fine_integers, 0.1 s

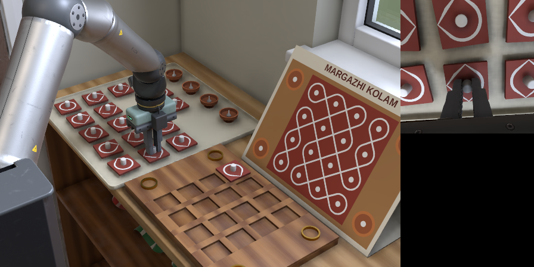R 331 -470 31, 0 0 -100, 1 -100 0, 12. Camera -678 102 851, 68 -48 -56, -58 -82 0
33144,-46978,3052,31375,98,47,1161

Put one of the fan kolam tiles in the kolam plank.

32749,-47189,5052,31372,100,49,0
